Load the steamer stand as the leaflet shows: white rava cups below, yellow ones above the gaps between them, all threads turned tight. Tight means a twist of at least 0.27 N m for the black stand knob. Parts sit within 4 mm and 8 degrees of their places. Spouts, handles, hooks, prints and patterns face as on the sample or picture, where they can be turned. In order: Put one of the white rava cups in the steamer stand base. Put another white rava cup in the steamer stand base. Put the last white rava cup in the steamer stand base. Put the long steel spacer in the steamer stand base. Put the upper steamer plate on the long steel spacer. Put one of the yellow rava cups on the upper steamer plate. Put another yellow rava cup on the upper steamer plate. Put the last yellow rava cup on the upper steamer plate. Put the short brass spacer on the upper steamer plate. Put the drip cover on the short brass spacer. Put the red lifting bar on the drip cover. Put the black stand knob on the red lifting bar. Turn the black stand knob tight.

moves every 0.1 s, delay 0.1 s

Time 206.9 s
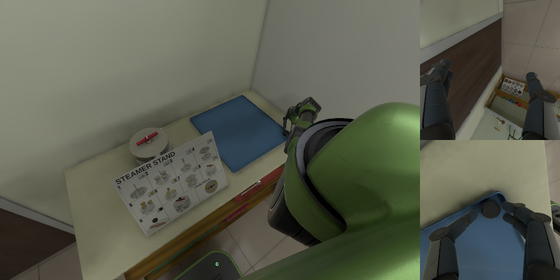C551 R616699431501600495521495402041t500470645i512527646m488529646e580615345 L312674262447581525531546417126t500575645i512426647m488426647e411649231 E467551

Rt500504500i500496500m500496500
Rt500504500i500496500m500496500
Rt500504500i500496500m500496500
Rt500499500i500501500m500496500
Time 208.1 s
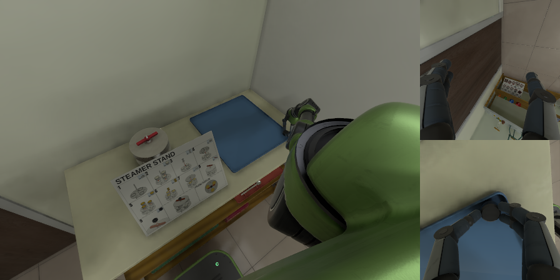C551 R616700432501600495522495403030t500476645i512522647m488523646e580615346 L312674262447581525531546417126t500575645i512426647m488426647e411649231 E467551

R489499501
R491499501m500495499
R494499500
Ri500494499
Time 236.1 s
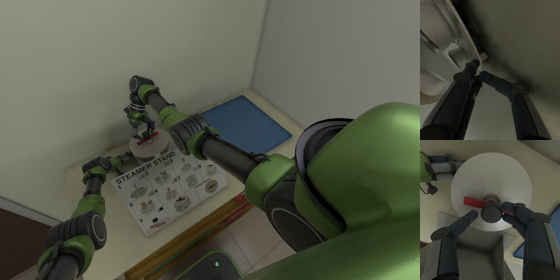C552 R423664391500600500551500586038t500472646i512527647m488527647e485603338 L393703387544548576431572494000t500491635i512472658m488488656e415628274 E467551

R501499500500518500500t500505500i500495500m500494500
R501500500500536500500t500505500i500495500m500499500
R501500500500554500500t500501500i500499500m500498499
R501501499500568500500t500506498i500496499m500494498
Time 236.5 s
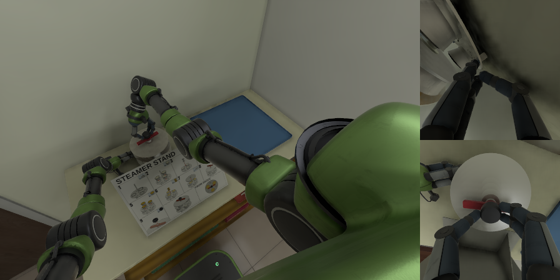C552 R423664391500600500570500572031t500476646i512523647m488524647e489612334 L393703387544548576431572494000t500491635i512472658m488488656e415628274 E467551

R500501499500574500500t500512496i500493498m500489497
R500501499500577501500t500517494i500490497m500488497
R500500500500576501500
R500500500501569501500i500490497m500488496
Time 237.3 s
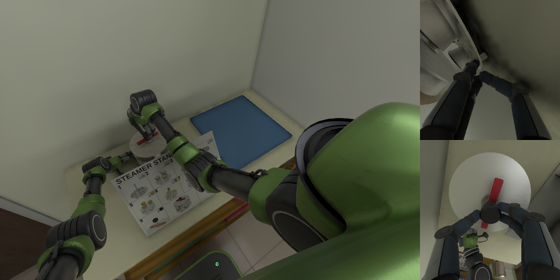C552 R423664392500600500585499447028t500477645i512521646m488522646e493630320 L393703387544548576431572494000t500491635i512472658m488488656e415628274 E467551

hold
hold
hold
R500500500501501500500t500512496i500493498m500491498
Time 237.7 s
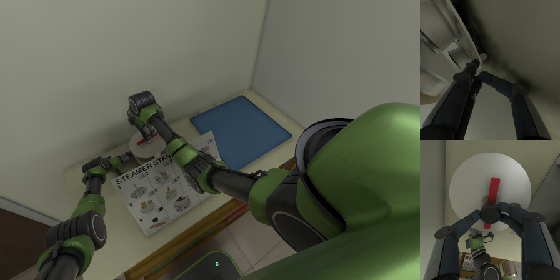C552 R423664392500600500582500443028t500477645i512521646m488522646e493630320 L393703387544548576431572494000t500491635i512472658m488488656e415628274 E467551

Rt500504499i500498499m500497499
R500499499500494500500t500499500i500501500m500501500
R500499499500483500500t500498500i500502500m500502500
R501499499500463500500t500497500i500503500m500503500
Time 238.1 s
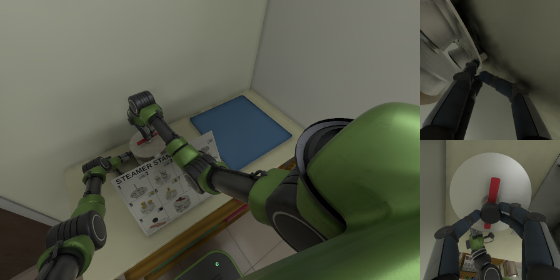C552 R423664392500600500583500445031t500476645i512523646m488524647e493630320 L393703387544548576431572494000t500491635i512472658m488488656e415628274 E467551

R501499499500444500500t500496500i500504500m500504500
R501499499500431500500t500495500i500505500m500504500
R500499499500424501500t500495500m500503500
R500498500499422501500t500498500
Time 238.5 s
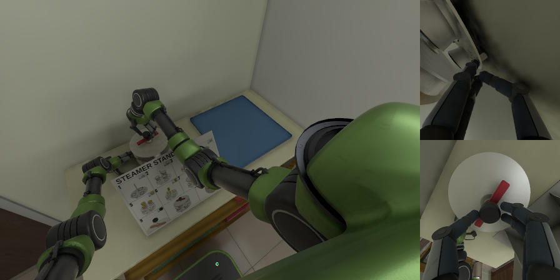C552 R423664391502600500600498498040t500471645i512528646m488528647e493625326 L393703387544548576431572494000t500491635i512472658m488488656e415628274 E467551

R500498499499423502500m500501500
R500498499499431502500
R500498498499442502500
R500498498499461501500
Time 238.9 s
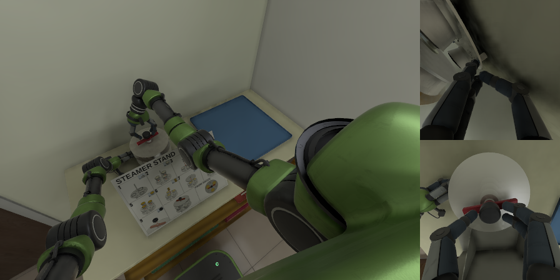C552 R423664391501600501577498564043t500469645i512529646m488529647e489613334 L393703387544549576431572494000t500491635i512472658m488488656e415628274 E467551

R501498498499478501500
R501499498
hold
hold
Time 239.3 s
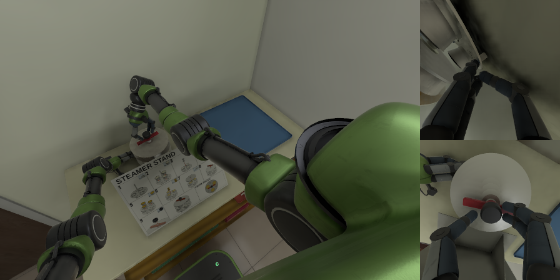C552 R423664391500600500550500586043t500469645i512529646m488529647e485603338 L393703387544548576431572494000t500491635i512472658m488488656e415628274 E467551

hold
R501500499500502500500t500504500i500496500m500496500
R501500499500504500500t500505500i500495500m500495500
R501500499500510500500t500505500m500495500
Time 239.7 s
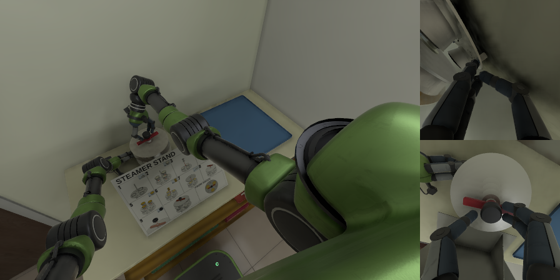C552 R423664391500600500551500586039t500471645i512528646m488527647e485604338 L393703387544548576431572494000t500491635i512472658m488488656e415628274 E467551

R501499499500518500500t500505500i500495500m500495500
R501500500500536500500t500505500i500495500m500495500
R501500500500554500500t500502500i500495500m500500499
R500500499500568500500t500505498i500497499m500496498
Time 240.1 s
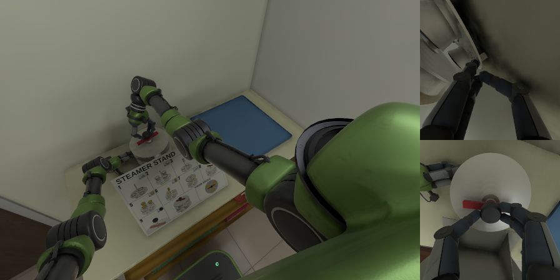C552 R423664391500600500564500576031t500476646i512523647m488524647e487609336 L393703387544548576431572494000t500491635i512472658m488488656e415628274 E467551

R500501499500574500500t500511496i500494498m500492497
R500501499500577501500t500516494i500491497m500488497
R500500500500576501500
R500500500501569502500i500491497
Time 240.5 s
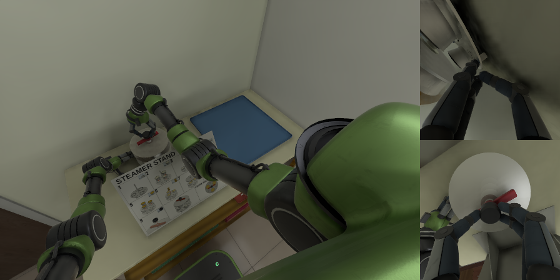C552 R423664391502600500600498502028t500477645i512521646m488522646e493626325 L393703387544548576431572494000t500491635i512472658m488488656e415628274 E467551

R500499500501557502500
R500499500501538502500
R500499500501521501500
hold
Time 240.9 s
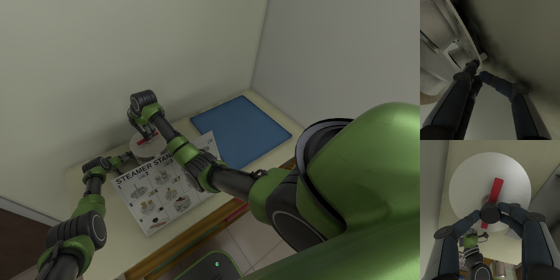C552 R423664392500600499585500447028t500477645i512521646m488522646e494630320 L393703387544548576431572494000t500491635i512472658m488488656e415628274 E467551

hold
hold
hold
R500499500500501500500t500511497i500493498m500492498
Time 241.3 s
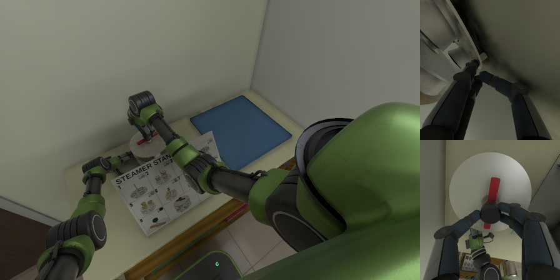C552 R423664392500600500582500443028t500477645i512521646m488522646e493631320 L393703387544548576431572494000t500491635i512472658m488488656e415628274 E467551

Rt500504499i500498499m500497499
R500499499500494500500t500499500i500501500m500501500
R501499499501483500500t500498500i500502500m500502500
R501499499500463500500t500497500i500503500m500503500
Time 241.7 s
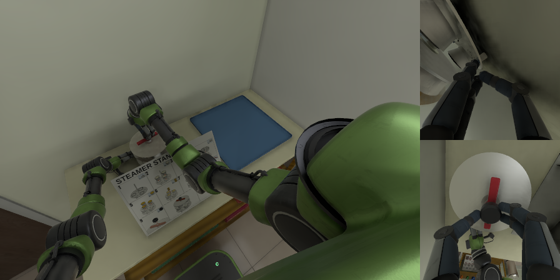C552 R423664392500600500582500443030t500476645i512523646m488524646e493630320 L393703387544548576431572494000t500491635i512472658m488488656e415628274 E467551

R501499499500444500500t500496500i500504500m500504500
R501499499500431500500i500503500
R500499499500424501500t500498500
R500499499499422502500i500502500m500501500
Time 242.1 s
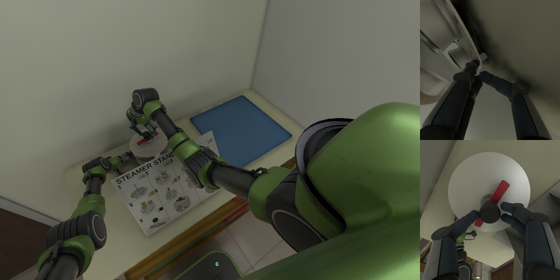C552 R423664391502600500600498498039t500471645i512527646m488527646e493625326 L393703387544548576431572494000t500491635i512472658m488488656e415628274 E467551

R500498499499423502500t500499500m500501500
R500498499499430502500t500499500i500502500m500501500
R500498498499442502500
R500498497499461501500m500501500
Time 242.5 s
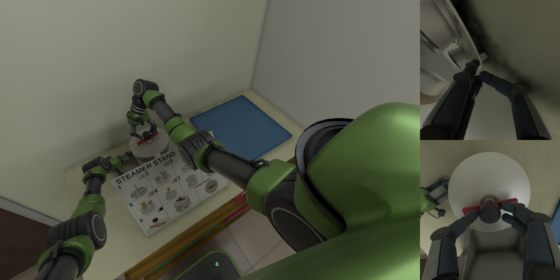C552 R423664391501600501571499571041t500470645i512529646m488528646e487609336 L393703387544549576431572494000t500491635i512472658m488488656e415628274 E467551

hold
R501498498499491500500
hold
hold
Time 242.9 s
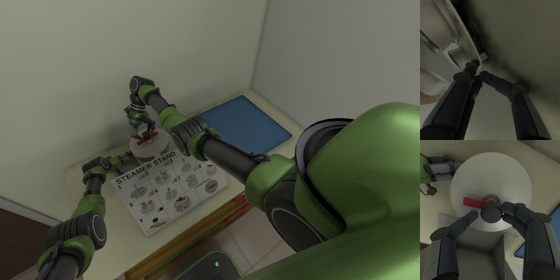C552 R423664391500600500550500586042t500470645i512529646m488529646e485603338 L393703387544548576431572494000t500491635i512472658m488488656e415628274 E467551

hold
hold
R501500500500502500500t500503500i500497500m500496500
R501500500501504500500t500504500i500496500
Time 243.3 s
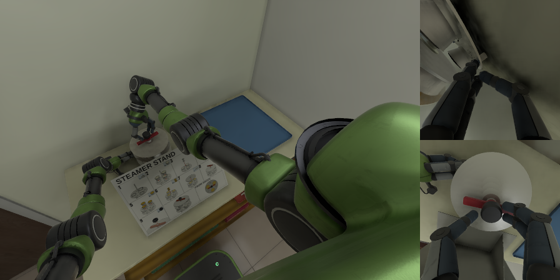C552 R423664391500600500550500587042t500470645i512529646m488529646e485603338 L393703387544548576431572494000t500491635i512472658m488488656e415628274 E467551

R501500500500510500500t500504500i500496500m500496500
R501500499500518500500t500504500i500496500m500496500
R501500500500536500500t500504500i500496500m500496500
R500500500501554500500t500504500i500496500m500496500
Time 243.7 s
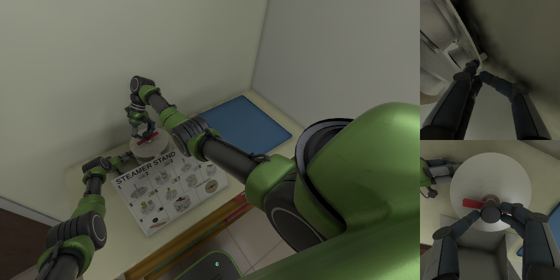C552 R423664391500600500560500580033t500475645i512524646m488524646e487608336 L393703387544548576431572494000t500491635i512472658m488488656e415628274 E467551

R500500500500568500500t500499500i500499500m500501500
R500501499500574501500t500505498i500498499m500497499
R500501499500577501500t500512496i500494498m500492498
R500501500501576501500t500516495i500490497m500489497
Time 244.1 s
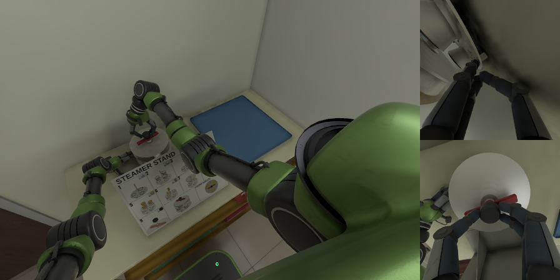C552 R423664392502600500597498522031t500475645i512523646m488523646e493624327 L393703387544548576431572494000t500491635i512472658m488488656e415628274 E467551

R500500500501568502500
R500499500501557502500
R500499500501538502500m500490497
R500499500501521501500
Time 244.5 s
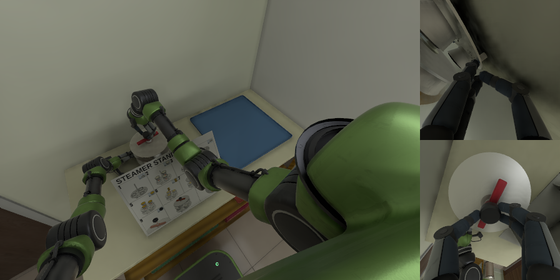C552 R423664392501600499588499453028t500477645i512522646m488522646e494630320 L393703387544548576431572494000t500491635i512472658m488488656e415628274 E467551

hold
hold
hold
hold
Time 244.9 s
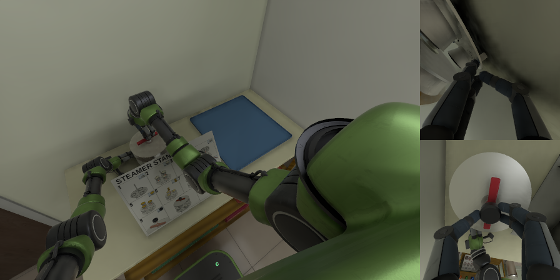C552 R423664392500600500582500443028t500477645i512522646m488522646e493631320 L393703387544548576431572494000t500491635i512472658m488488656e415628274 E467551

R501499500500501500500t500511497i500493498m500492498
Rt500504499i500498499m500497499
R500499500500494500500t500499500i500501500m500501500
R500499500500483500500t500498500i500502500m500502500
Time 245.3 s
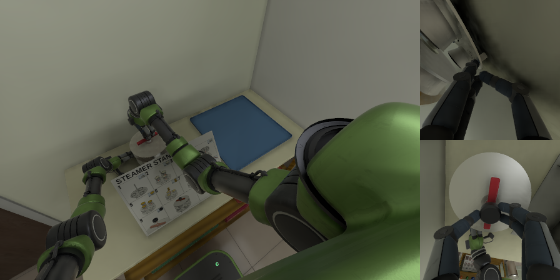C552 R423664392500600500582500442030t500476645i512522646m488523646e493630320 L393703387544548576431572494000t500491635i512472658m488488656e415628274 E467551

R501499499500463500500t500497500i500503500m500503500
R501499499500444500500t500496500i500503500m500504500
R501499499500431501500
R500499499500424501500i500502500
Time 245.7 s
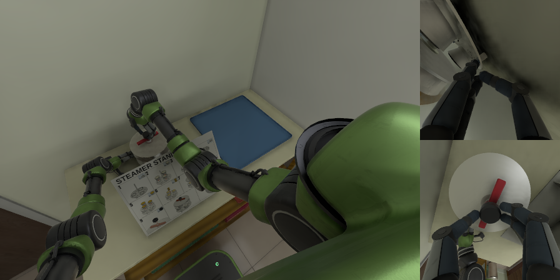C552 R423664391502600500598498479037t500472645i512526646m488526646e493627324 L393703387544548576431572494000t500491635i512472658m488488656e415628275 E467551

R500499500499422502500i500502500m500502500
R500498499499423502500t500499500
R500498499499431502500i500502500
R500498498499442502500
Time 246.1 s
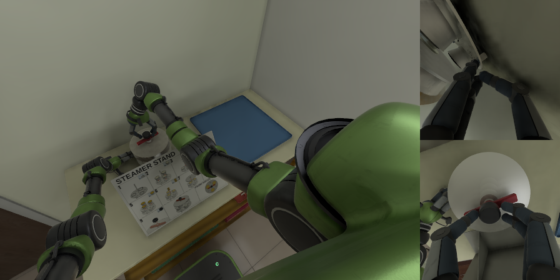C552 R423664392501600501582498557041t500471645i512528646m488529646e489613334 L393703387544549576431572494000t500491635i512472658m488488656e415628274 E467551

R500498498499461501500
hold
hold
R501499499500497500500t500499500
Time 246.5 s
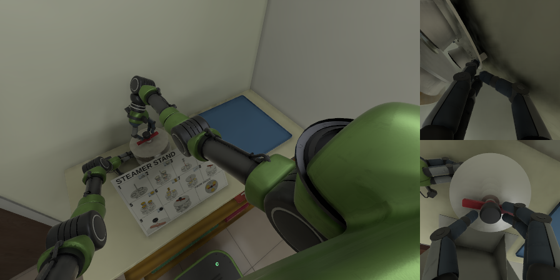C552 R423664391500600500553500585042t500470645i512529646m488529646e485604338 L393703387544548576431572494000t500491635i512472658m488488656e415628274 E467551

hold
hold
hold
R501499498500501500500t500503500i500497500m500496500
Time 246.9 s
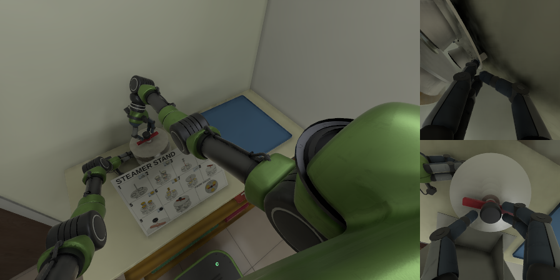C552 R423664391500600500550500587042t500470645i512529646m488529646e485602338 L393703387544548576431572494000t500491635i512472658m488488656e415628274 E467551

R501499498500504500500t500504500i500496500
R501500498500510500500m500496500
R501500499500518500500t500504501i500496501m500496501
R501500500500536500500t500504501m500496501
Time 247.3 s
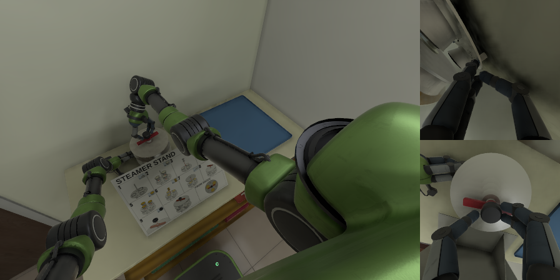C552 R423664391500600500555500583035t500473645i512525646m488525646e486606337 L393703387544548576431572494000t500491635i512472658m488488656e415628274 E467551

R501500500500554500500t500504500i500496500m500501500
R501501499500568500500t500502499i500499500m500498499
R500501499500574501500t500507498i500496499m500494498
R500501499500577501500t500513495i500492497m500489497
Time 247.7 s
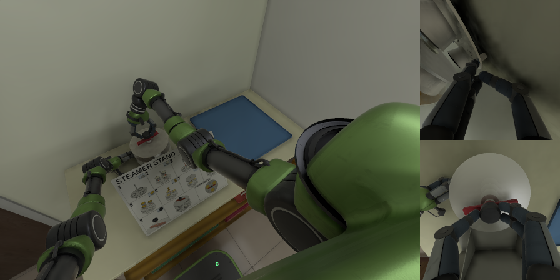C552 R423664391502600500591498542032t500475646i512523647m488524647e492621329 L393703387544548576431572494000t500491635i512472658m488488656e415628274 E467551

R500501500500576502500t500516495i500489497m500488497
R500500500501569502500t500515495
R500499500501557502500t500515495
R500499500501539501500
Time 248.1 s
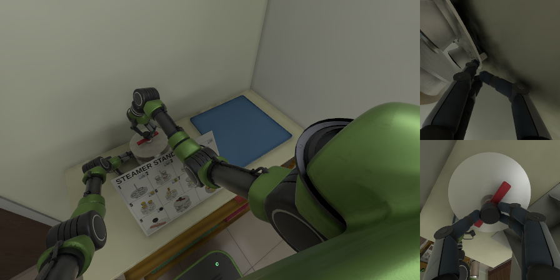C552 R423664392501600499596499473028t500476645i512522646m488521646e494628323 L393703387544548576431572494000t500491635i512472658m488488656e415628274 E467551

hold
hold
hold
hold
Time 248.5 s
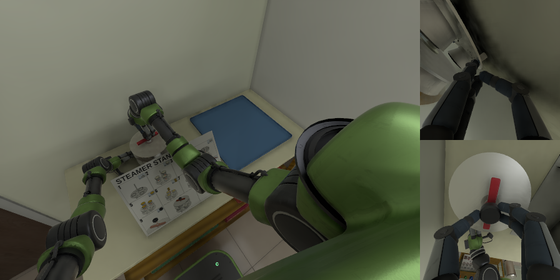C552 R423664392500600499582499443028t500477645i512522646m488521646e493630320 L393703387544548576431572494000t500491635i512472658m488488656e415628274 E467551

hold
R500499500501501501500t500511497i500493498m500492498
Rt500504499i500497499m500497499
R500499499501494500500t500499500i500501500m500501500
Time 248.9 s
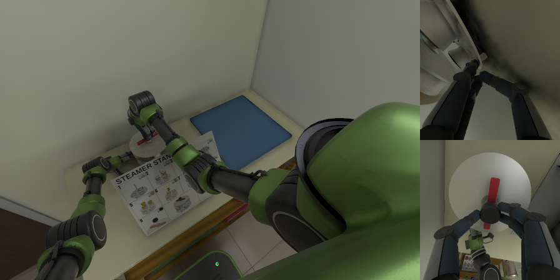C552 R423664392500600500582499442028t500476645i512522646m488522646e493631320 L393703387544548576431572494000t500491635i512472658m488488656e415628274 E467551

R500499499500483500500t500498500i500502500m500502500
R500499499500463500500t500497500i500503500m500503500
R501499499500444500500t500496500i500504500m500504500
R501499500500431500500t500496500i500504500m500506500
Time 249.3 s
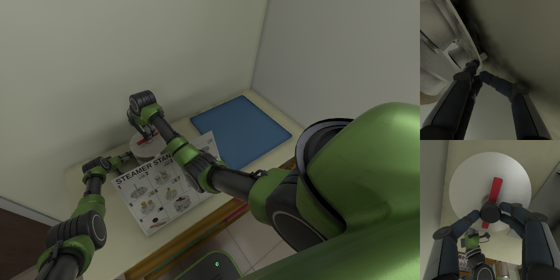C552 R423664391501600500592499462034t500473645i512525646m488525646e494629322 L393703387544548576431572494000t500491635i512472658m488488656e415628274 E467551

R500499499500424501500m500504500
R500499500499422502500i500502500
R500499499499423502500
R500498499499431502500
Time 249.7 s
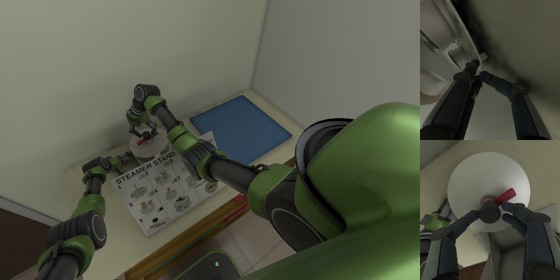C552 R423664391502600501596498530042t500470645i512528646m488529646e492622329 L393703387544549576431572494000t500491635i512472658m488488656e415628274 E467551

R500498498499442502500
R500498498499461501500
R500498497499478501500
hold
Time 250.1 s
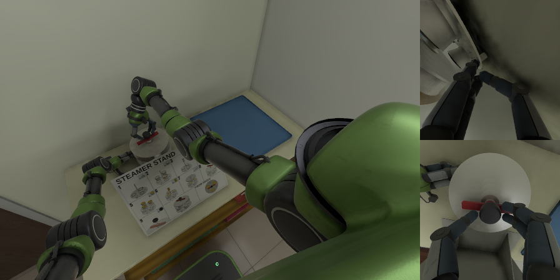C552 R423664391500600501557499582042t500470645i512529646m488529646e486606337 L393703387544548576431572494000t500491635i512472658m488488656e415628274 E467551

hold
hold
hold
R501500499500502500500t500504500i500496500m500496500
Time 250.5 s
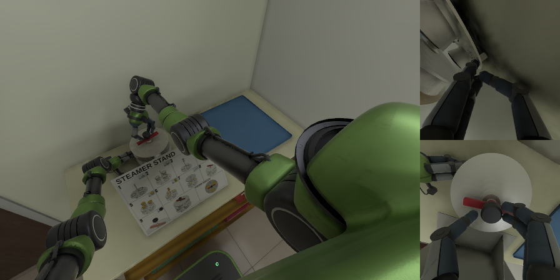C552 R423664391500600500550500587042t500470645i512529646m488529646e485603338 L393703387544548576431572494000t500491635i512472658m488488656e415628274 E467551

R501500499500504500500t500505500m500495500
R501500499500510500500t500505500i500496500m500495500
R501499499500518500500t500505500i500496500m500495500
R501499500500536499500t500505500i500496500m500501500
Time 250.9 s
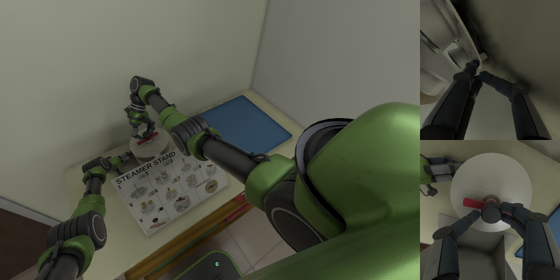C552 R423664391500600500555500583033t500475645i512525646m488525647e486606337 L393703387544548576431572494000t500491635i512472658m488488656e415628274 E467551

R501500500500554500500t500501500i500500501m500499500
R501500499500568500500t500506498i500496499m500495499
R501501499500574501500t500512495i500492497m500490497
R500501499500577501500t500515494i500490496m500488496
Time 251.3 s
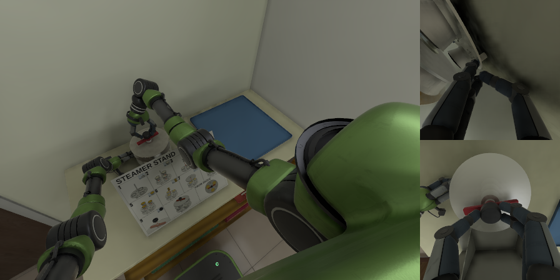C552 R423664391501600501591499542030t500476645i512523647m488523647e492621329 L393703387544548576431572494000t500491635i512472658m488488656e415628274 E467551

R500500500500576501500i500490497m500491497
R500499500501569501500t500515496m500491498
R500499500501557502500i500490498
R500499500501538502500
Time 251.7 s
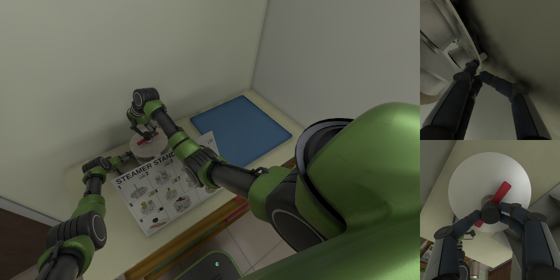C552 R423664391501600499594498465028t500477645i512523646m488522646e494629321 L393704387544548576431572494000t500491635i512472658m488488656e415628274 E467551

R500499499501521501500t500515495
hold
hold
hold
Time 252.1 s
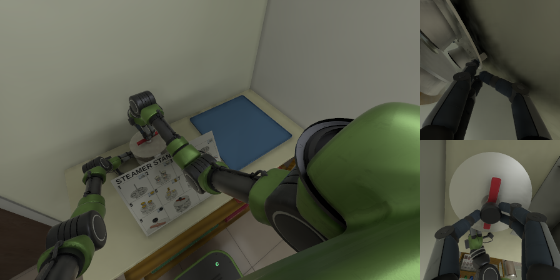C552 R423664392500600500582500443028t500477645i512523646m488522646e493631319 L393704387544548576431572494000t500491635i512472658m488488656e415628274 E467551

hold
R500500499500501500500t500511496i500492498m500493498
Rt500504499i500497499m500497499
R500499499500493500500t500499500i500501500m500501500
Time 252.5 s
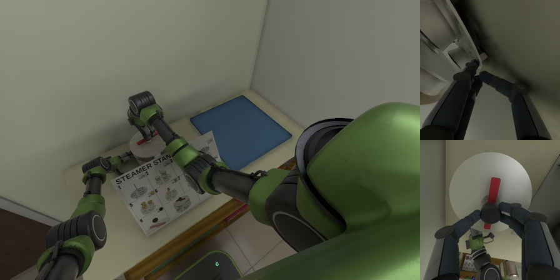C552 R423664392500600500581500442028t500477645i512523646m488522646e493631319 L393703387544548576431572494000t500491635i512472658m488488656e415628274 E467551

R500499499500482500500t500498500i500502500m500502500
R501499499500462500500t500497500i500503500m500503500
R501499499500444500500t500496500i500504500m500504500
R501499499500431500500t500495500i500504500m500505500
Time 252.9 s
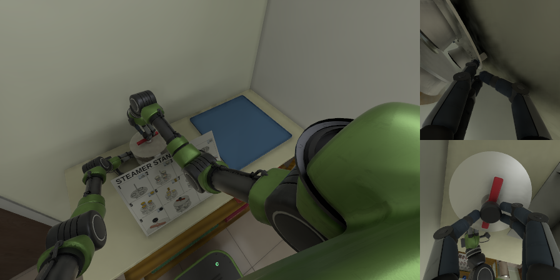C552 R423664391501600500592499462034t500474645i512526646m488525646e494629322 L393703387544548576431572494000t500491635i512472658m488488656e415628274 E467551

R500499499500425501500
R500498500500422502500
R500498499499423502500
R500498499499430502500
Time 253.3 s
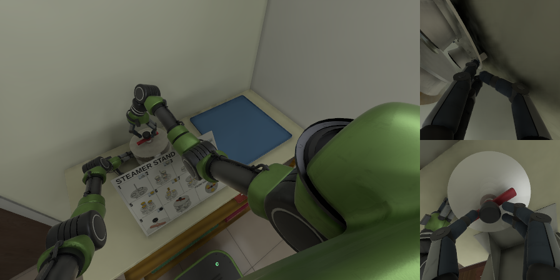C552 R423664391502600500596498529042t500470645i512529646m488529646e492622329 L393703387544549576431572494000t500491635i512472658m488488656e415628274 E467551

R500498498499442502500
R500498498499461501500
hold
R501498498500491500500
